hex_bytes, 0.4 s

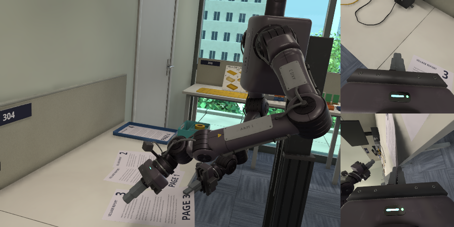R 111 565 1071, -73 35 -59, 27 94 21, 2. L -81 483 855, -69 69 -23, -32 0 95, 0. Base. Camera 602, 2 25 97, 100 -9 0

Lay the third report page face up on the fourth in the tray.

7F94F075A800800800FFF800800800800800800FCD800800800
